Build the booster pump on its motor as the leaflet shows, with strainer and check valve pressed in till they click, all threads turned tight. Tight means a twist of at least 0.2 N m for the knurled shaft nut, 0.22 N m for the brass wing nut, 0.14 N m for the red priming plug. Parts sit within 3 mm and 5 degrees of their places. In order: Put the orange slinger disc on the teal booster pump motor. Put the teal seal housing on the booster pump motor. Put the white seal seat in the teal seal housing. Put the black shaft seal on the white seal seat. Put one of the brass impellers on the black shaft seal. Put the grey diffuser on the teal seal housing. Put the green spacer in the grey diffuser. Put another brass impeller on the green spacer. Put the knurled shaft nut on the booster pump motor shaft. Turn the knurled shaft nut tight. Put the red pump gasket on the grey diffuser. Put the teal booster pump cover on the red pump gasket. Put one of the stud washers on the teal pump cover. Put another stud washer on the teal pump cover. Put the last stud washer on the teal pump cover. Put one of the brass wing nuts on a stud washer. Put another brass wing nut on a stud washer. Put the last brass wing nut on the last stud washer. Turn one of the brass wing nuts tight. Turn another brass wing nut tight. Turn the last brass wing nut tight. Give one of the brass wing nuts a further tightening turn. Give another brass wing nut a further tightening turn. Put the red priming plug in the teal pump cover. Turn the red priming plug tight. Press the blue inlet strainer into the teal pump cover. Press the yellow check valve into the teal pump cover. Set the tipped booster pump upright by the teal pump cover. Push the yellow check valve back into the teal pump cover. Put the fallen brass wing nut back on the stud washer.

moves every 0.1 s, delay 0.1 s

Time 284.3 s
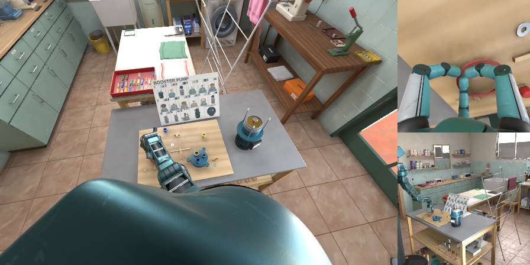C557 R430712347500600500573500431009t500485636i510506635m490506635e476631284 E534557

R532473507500505500500
R541472508499505500500
R546472510499506500500
R546473510500507500500
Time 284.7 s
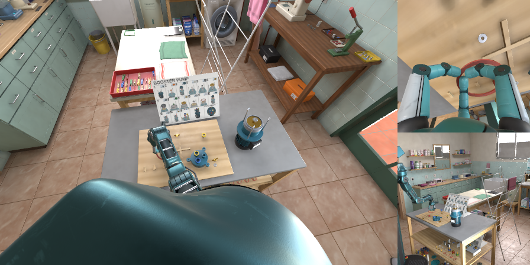C557 R444700351499600500568500427009t500485636i510506635m490506635e485637279 E534557

R547473510500507499500
R547473510499507499500
R546473511499507499500
R547473511500507499500
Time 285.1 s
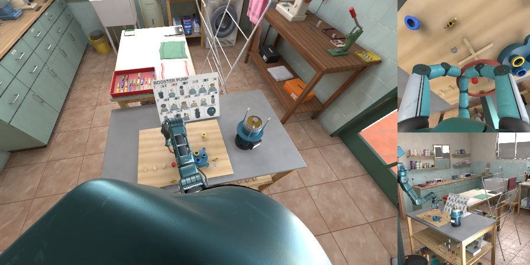C557 R464688355499600500560500420009t500485636i510506635m490506635e493639278 E534557

R547473510500507500500
R547473510500507500500
R546473510499507499500
R546472511499508499500
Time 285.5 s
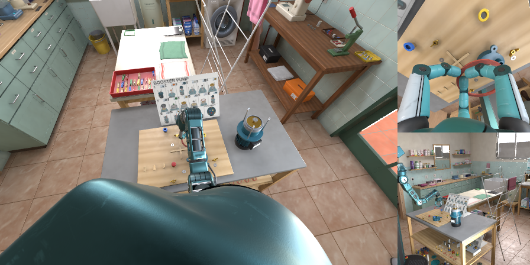C557 R484677359499600501551501414009t500485636i510506635m490506635e500639280 E534557

R546472511500508500500
R545472510500508500500
R545471509500508499500
R545469510500508499500
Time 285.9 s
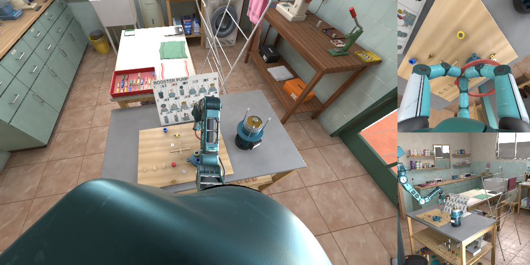C557 R503665364499600500541501409009t500485636i510506635m490506635e507635286 E534557

R545469510499508500500
R544470509499508500500
R545472510500508499500
R547475510500508499500
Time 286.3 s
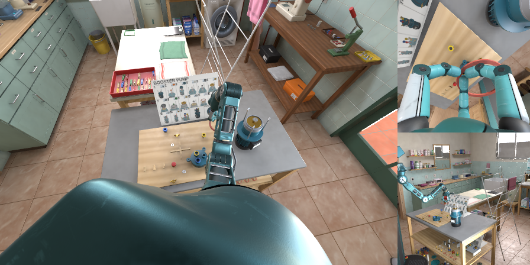C557 R520653367499600500531500405009t500485636i510506635m490506635e515629294 E534557

R550479511500507500500
R551485511500507500500
R552492511500507499500
R553498511500507499500
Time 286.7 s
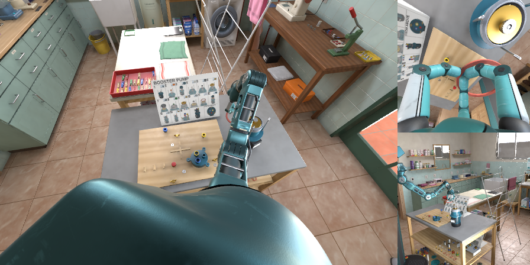C557 R543644373499600500519500402009t500485636i510506635m490506635e526620301 E534557

R552503511500506500500
R548506510501505500500
R538506508501504499500
R527504505501503499500
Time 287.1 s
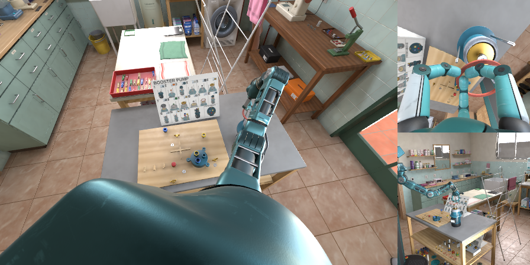C557 R565646377499600499510499401009t500485636i510506635m490506635e537610304 E534557

R513502503
hold
hold
hold
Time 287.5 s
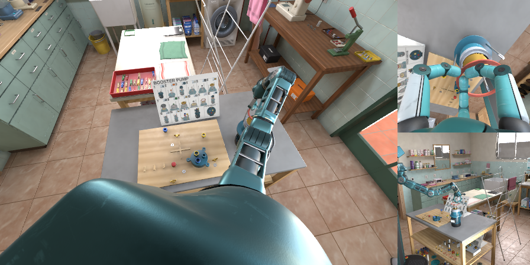C557 R570646378500600500509500400009t500485636i510506635m490506635e541606305 E534557

hold
hold
R501501499503500500500
R501503498505500501500
R501510497505500501500
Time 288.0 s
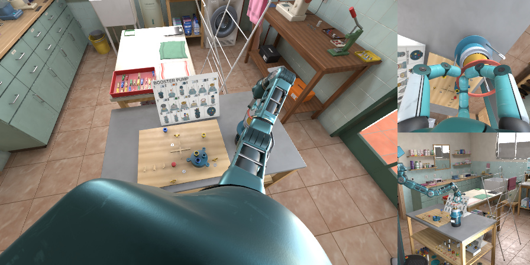C557 R570647378500600502509502400009t500485636i510506635m490506635e541608304 E534557

R501517497503500501500
R500525499
R500529500
R500524500
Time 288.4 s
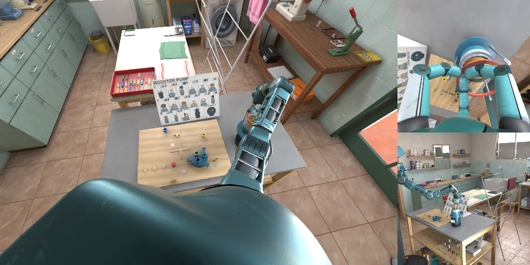C557 R570653378498600507508507401009t500485636i510506635m490506635e540613301 E534557

R500516500501500500500
R500508502
R500503503
R499500503
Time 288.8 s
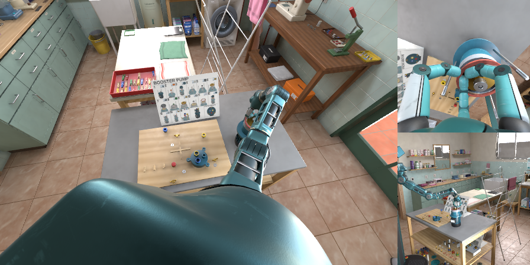C557 R570661378498600507508507401009t500485636i510506635m490506635e540614300 E534557

hold
R500501501
R501502500
hold
